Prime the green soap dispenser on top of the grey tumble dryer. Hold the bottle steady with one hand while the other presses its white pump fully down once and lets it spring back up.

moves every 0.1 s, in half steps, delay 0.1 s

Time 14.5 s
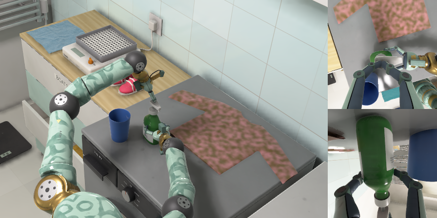C539 R508770559464528589407499462042t500467596i500521597e525756457 L507743563535593514536500407000t500503596i500495596e442723522

L497454491t500543500i500458500
Rt500513499i500483495 L498460489t500539497i500461498
Rt500504500i500494499 L496464489i500475495
Rt500499500i500501500 L496468489
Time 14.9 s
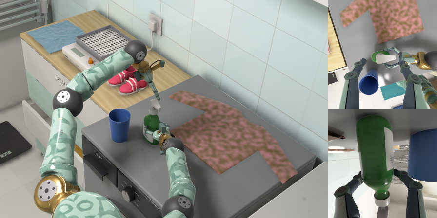C539 R508770559464528589407499462042t500467596i500521597e525756457 L506733562535593514535500406068t500541599i500462600e445718520

Rt500497500i500503500 L494474487t500502499
Rt500495500i500505500 L493478484
R500496488t500486499i500522499 L493480482
R503494482t500486500i500526499 L493480482
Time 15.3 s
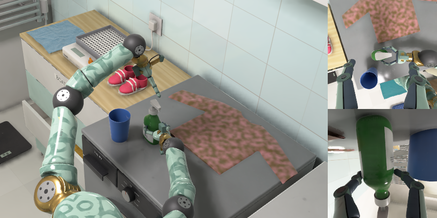C539 R508769559464528589407499462049t500464596i500524597e525756457 L505728560535593514536500407083t500550597i500451597e445716519

R509490473t500490500i500521499 L493484482
R511488463t500496500 L491486484
R515484452 L491488484
R518480446 L493490484
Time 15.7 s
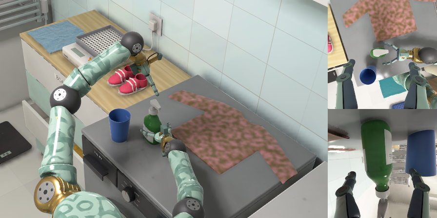C539 R509768555464528589407499463083t500451596i500549597e534754453 L504724557535593514535500407083t500549597i500451597e443714518

R518476444e556446461 L495492485
R516472446 L494492487
R512472453 L494494491
R508474465e512438480 L496496491e504500503
